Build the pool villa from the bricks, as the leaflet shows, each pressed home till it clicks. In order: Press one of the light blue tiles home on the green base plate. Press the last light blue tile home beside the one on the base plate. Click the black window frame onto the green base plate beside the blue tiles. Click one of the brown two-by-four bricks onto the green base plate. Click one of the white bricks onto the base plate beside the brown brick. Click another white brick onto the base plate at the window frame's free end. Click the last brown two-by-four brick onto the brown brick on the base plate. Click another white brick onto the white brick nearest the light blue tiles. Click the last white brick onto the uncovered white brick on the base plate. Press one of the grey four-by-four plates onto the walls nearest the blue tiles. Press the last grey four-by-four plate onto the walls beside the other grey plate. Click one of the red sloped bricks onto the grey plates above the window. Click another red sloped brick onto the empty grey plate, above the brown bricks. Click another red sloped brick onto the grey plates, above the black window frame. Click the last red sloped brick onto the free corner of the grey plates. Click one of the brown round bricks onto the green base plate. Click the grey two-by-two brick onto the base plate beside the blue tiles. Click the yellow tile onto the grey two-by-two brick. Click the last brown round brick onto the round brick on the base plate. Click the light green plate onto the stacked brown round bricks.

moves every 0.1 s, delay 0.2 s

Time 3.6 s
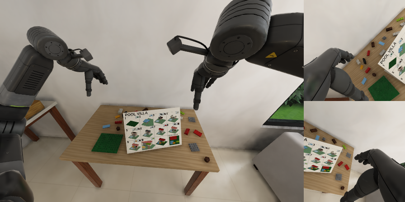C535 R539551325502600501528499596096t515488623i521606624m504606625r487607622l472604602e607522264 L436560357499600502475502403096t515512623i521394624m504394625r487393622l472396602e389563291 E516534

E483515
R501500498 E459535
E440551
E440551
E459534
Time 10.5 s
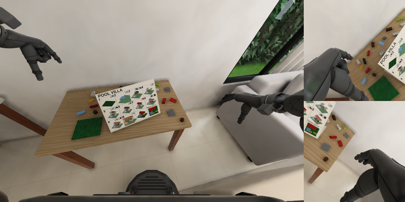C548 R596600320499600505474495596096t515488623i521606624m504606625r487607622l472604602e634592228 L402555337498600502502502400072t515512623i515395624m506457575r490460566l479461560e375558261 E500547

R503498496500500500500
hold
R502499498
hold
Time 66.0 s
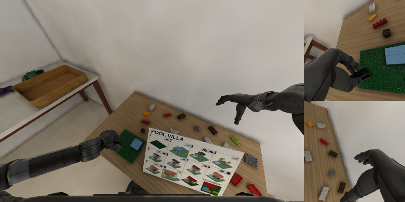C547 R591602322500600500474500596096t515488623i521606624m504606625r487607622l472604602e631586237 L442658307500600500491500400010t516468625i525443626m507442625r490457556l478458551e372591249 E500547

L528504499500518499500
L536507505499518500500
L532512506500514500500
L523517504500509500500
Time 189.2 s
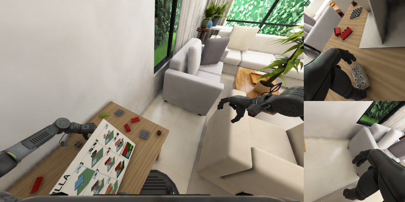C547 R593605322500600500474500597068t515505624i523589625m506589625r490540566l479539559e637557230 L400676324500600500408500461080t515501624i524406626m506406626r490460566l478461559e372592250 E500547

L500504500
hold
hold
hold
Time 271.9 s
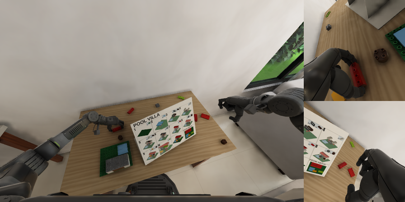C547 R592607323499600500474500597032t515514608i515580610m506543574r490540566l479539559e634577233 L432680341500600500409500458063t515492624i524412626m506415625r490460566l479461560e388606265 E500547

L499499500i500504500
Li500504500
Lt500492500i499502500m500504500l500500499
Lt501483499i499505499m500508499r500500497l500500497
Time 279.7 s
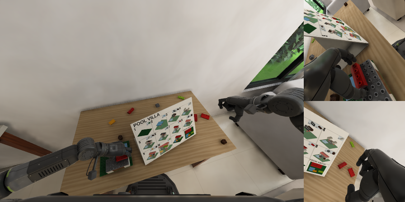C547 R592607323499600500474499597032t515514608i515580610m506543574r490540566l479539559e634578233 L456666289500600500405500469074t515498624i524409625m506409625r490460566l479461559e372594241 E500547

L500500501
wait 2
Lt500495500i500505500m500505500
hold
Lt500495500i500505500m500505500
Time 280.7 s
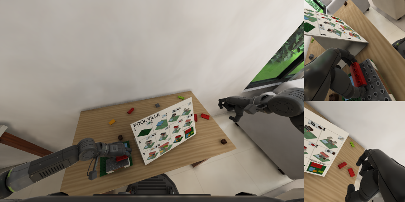C547 R592607323499600500474499597032t515514608i515580610m506543574r490540566l479539559e634577233 L455666289500600500405500469062t515492624i524415625m506415625r490460566l479461559e372594241 E500547

Lt501487500i499505500m500504500r500500498l500500498
Lt502478498i499507500m500507499r500500497
Lt502478497i499509499m500509498l500500497
Lt501479497i499511499m500511498r500500497
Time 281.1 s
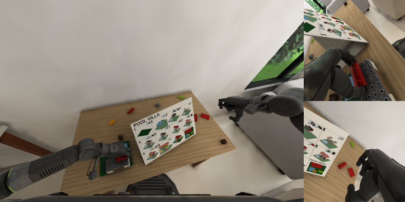C547 R592607323499600500474499597032t515514608i515580610m506543574r490540566l479539559e634577233 L456666289500600500405500469059t515491625i524417625m506416625r490460565l479461558e372594241 E500547

Li499512499r500500497l501499498
Ll501499498
Lr500500497l501499498
hold
L499498501r500499497l500500498
L499495500
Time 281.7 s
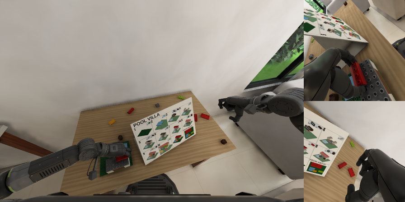C547 R592607323499600500474499597032t515514608i515580610m506543574r490540566l479539559e634577233 L455666289500600500405500469058t515490624i523417625m507416625r490460560l479460555e372594241 E500547

L500495500r500499498l500500498
L500497500
hold
Li500511499m499511498r500499499l500499499
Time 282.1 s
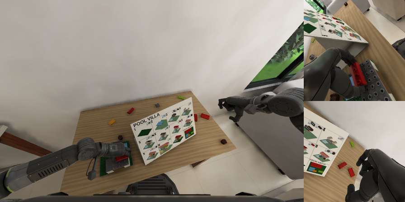C547 R592607323499600500474499597032t515514608i515580610m506543574r490540566l479539559e634577233 L456665289500600500405500469058t515490624i523417625m507416625r490459558l479459552e372594241 E500547

L499500501
L499501501
L500504501r499499499
L500505501
L500505501
hold
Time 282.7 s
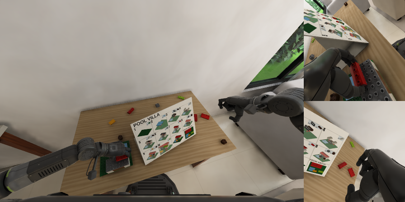C547 R592607323499600500474499597032t515514608i515580610m506543574r490540566l479539559e634577233 L455666289500600500405500469058t515490624i524417625m506417625r490458556l478458551e372594241 E500547

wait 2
Lt500489500i500505500m500505500
Lt499500500i500501500m500501500
Lt500501500i500499500m500499500
Lt500501500i500498500m500498500
Lt500501500i500498500m500498500
Lt500502500i500497500m500497500
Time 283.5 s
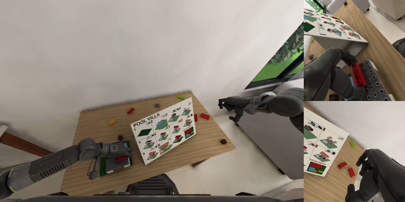C547 R592607323499600500474499597032t515514608i515580610m506543574r490540566l479539559e634578233 L456667290500600500405500469062t515493624i524416625m506416625r490457556l478458551e372595241 E500547

Lt500504500i500497500m500497500
Lt500503500i500497500r500501502l500501502
Lt500501500r500501504l500501503
Lt500499500r501503505l501503504
Lr500501506l501501505
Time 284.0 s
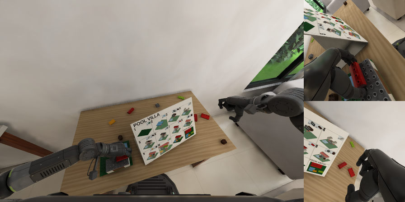C547 R592607323499600500474499597032t515514608i515580610m506543574r490540566l479539559e634578233 L456667289500600500405500469068t515496624i524412625m506412625r490458556l478459551e372595241 E500547

L499498500
L499496500r500499503l500500503
L500495501r500500502
L500490501r500500502l500500502
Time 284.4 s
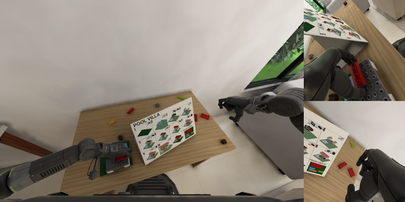C547 R592607323499600500474499597032t515514608i515580610m506543574r490540566l479539559e634578233 L455667289500600500405500469068t515495624i524412625m506412625r490460563l479461557e372595241 E500547

L500482501500499500500
L499482501500495500500r500500501
L498489502500488500500
L498496503500483500500
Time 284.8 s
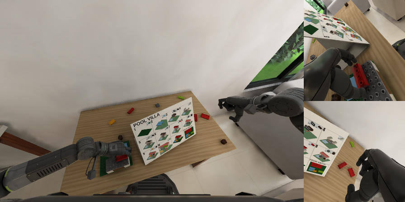C547 R592607323499600500474499597032t515514608i515580610m506543574r490540566l479539559e634577233 L456662290500600500405500469068t515495624i524412625m506412625r490460565l478461559e371593241 E500547

L498499503500482500500
L498499502500486499500
hold
L499500501500498500500
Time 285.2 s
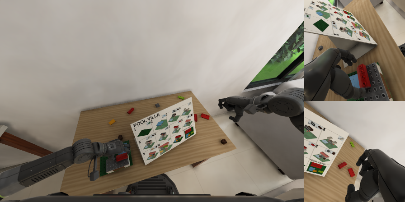C547 R592607323499600500474499597032t515514608i515580610m506543574r490540566l479539559e634577233 L455660290500600500413500450068t515495624i524412625m506412625r490460566l478461559e371592238 E500547

L500500501
hold
hold
L500500500t500494500i500506500m500506500
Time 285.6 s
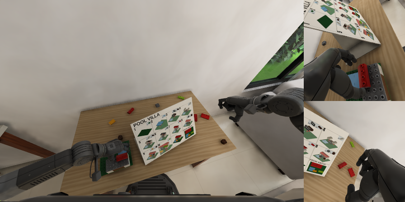C547 R592607323499600500474499597032t515514608i515580610m506543574r490540566l479539559e634577233 L455660291500600500417500444068t515495624i524412625m506412625r490460566l478461559e371593236 E500547

L501501500t500488500i500511500m500511500
Lt500488500i500512500m500512500
L500501500t500489500i500512500m500512500
Lt500490500i500512500m500512500
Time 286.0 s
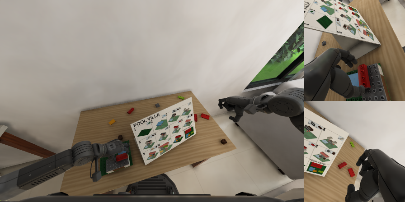C547 R592607323499600500474499597032t515514608i515580610m506543574r490540566l479539559e634577233 L455660291500600500417500444053t515488624i524419625m506420625r490460566l478461559e371593236 E500547

Lt500491500i500512500m500512500
Lt500491500i499505500m500505500
L500501501t500492500i499506500m500505500
Lt500492498i499505499m500505498l501500499
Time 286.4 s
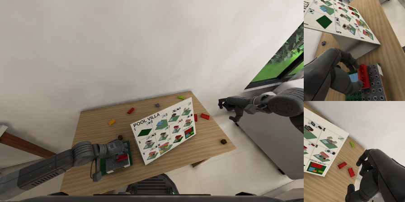C547 R592607323499600500474499597032t515514608i515580610m506543574r490540566l479539559e634577233 L455660290500600500417500444027t515476624i524434626m506434625r490460566l478461559e371593236 E500547

Lt500499500i500502500m500502500l501500500
L499500500t500497499i500502499m500502499
Lt501487496i499507498m500506498r500500498l500500498
L499501501t500501500i501500500m500500501r500500501l500501500
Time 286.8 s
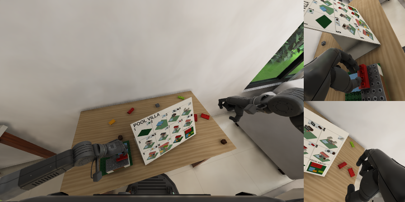C547 R592607323499600500474499597032t515514608i515580610m506543574r490540566l479539559e634577233 L455660290500600500417500444016t515469624i523438625m506438625r490460566l479461559e371594236 E500547

Lt500494498i500503499m500503499r500500499l500500499
Lt499507503i501496502m500496502r500500501l500500501
L500501500i500497501l500500501
L500503500m500497501r500500501
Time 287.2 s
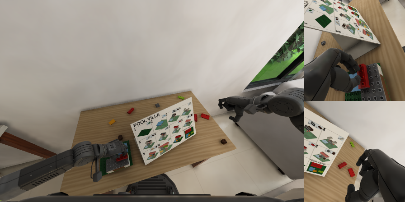C547 R592607323499600500474499597032t515514608i515580610m506543574r490540566l479539559e634577233 L455661290500600500417500444008t515464622i523441624m506441624r490460565l479461558e371594236 E500547

L500505500i500499500
L499507501499500501500
L499509501
L498511500t500501500
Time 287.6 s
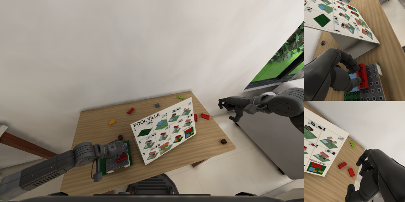C547 R592607323499600500474499597032t515514608i515580610m506543574r490540566l479539559e634578233 L455662290500600500417500444015t515468625i523439625m506438625r490460566l478461560e372594236 E500547

L498514500500500501500i501497501
L497516500499500502500i501496501
L497519499
L496520499t499500500i501495501
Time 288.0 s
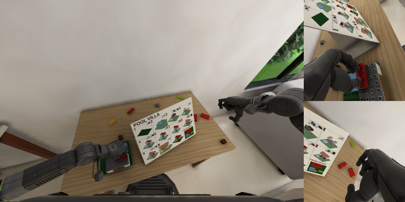C547 R592607324499600501474499597032t515514608i515580610m506543574r490540566l479539559e634578234 L455663291499600500417499444015t516469624i523440625m506438625r490460566l478461560e372596237 E500547

L496520498i501494502
L496520498498500501500t500498500i500497501m500501499
L497519498498500502500t500494499i500500501m500503499r500500498l500499498
L497513498499500501500r500500497l501500497
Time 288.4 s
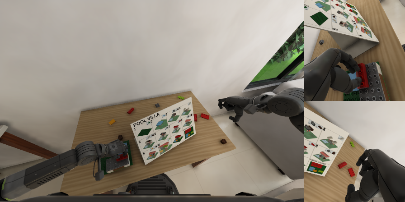C547 R592607324499600501474499597032t515514608i515580610m506543574r490540566l479539559e634577234 L455663291498600499417498445015t515469624i523441624m506438625r490460566l478461560e372596238 E500547

L497505498501500498500i500499501l501500497
L497495498r500500497l501500498
L498485499501500499500t501495499i501500500m500501500l500499498
L500476501r500500497
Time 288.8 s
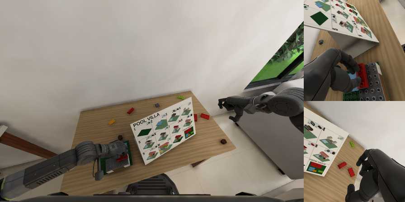C547 R592607324499600500474499597032t515514608i515580610m506543574r490540566l479539559e634577233 L455663290499600499417498445011t515466623i523441625m506441624r490460563l479461557e372596237 E500547

L500475501t500505502i501497501m500497501r500499503l500501503
L500484501r500500505
L500494501
L500499501500500499500l500500502
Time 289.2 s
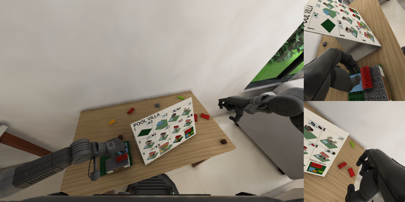C547 R592607323499600500474499597032t515514608i515580610m506543574r490540566l479539559e634578233 L455654290499600500417499445011t515465624i524439625m506440625r490460563l479461557e370591237 E500547

hold
hold
L499491502500499500500t500502500i500498500m500498500
L497481506500497500500t500508500i500493500m500492500
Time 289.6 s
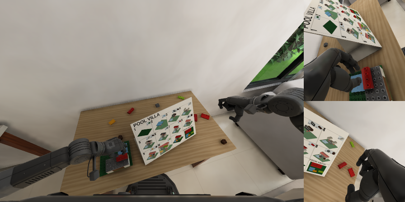C547 R592607323499600500474499597032t515514608i515580610m506543574r490540566l479539559e634578233 L455654290500600500417500445015t515468625i524438626m506438625r490460566l479461560e370590237 E500547

L493471516500493500500t500513500i500488500m500487500
L490467525500488500500t500516500i500484500m500484500
L487465532500485500500t500518500i500482500m500483500
L486465534500484500500t500518500i500482500m500482500
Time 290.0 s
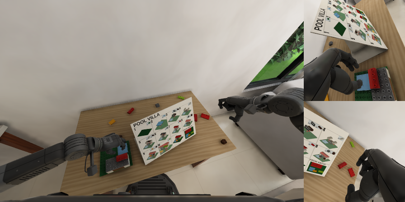C547 R592607323499600500474499597032t515514608i515580610m506543574r490540566l479539559e634577233 L453645295500600500421500439034t515478625i524429626m506428625r490460566l479461560e368588239 E500547

L486466535500484500500t500515499i500485499m500485500
L486466534500484500500m500491500
L486466534500484500500
L486466534500484500500t500502500
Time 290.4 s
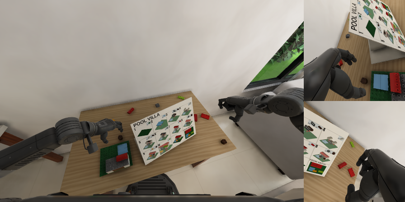C547 R592607323499600500474499597032t515514608i515580610m506543574r490540566l479539559e634577233 L448631308500600500437500422075t515498624i524408626m506408625r490460566l479461560e368585244 E500547

L487467534500484500500
L487467533500484500500
L488470530501486501500
L490475525500489501500
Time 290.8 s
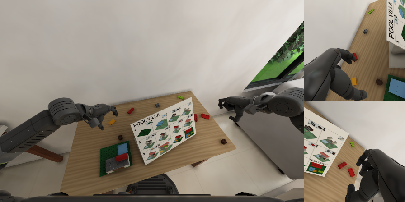C547 R592607323499600500474499597032t515514608i515580610m506543574r490540566l479539559e634577233 L442616322500600500457500410080t515501624i524405625m506406625r490460566l479461560e371587252 E500547

L492481519500491500500
L494486514500493500500
L496493507
hold
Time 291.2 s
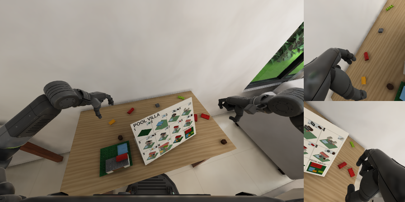C547 R592607323499600500474500597032t515514608i515580610m506543574r490540566l479539559e634577233 L438607332500600500472500404080t515501624i524405625m506406625r490460566l479461560e374588262 E500547

hold
hold
B503498500
B513491500
B526482500
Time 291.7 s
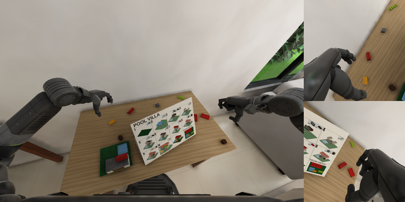C547 R592607323499600500474499597032t515514608i515580610m506543574r490540566l479539559e634577233 L438606333500600500473500404080t515501624i524405625m506406625r490460566l479461560e375588264 E500547

B538474500
L506501508 B544470500
B545469500
B539474500
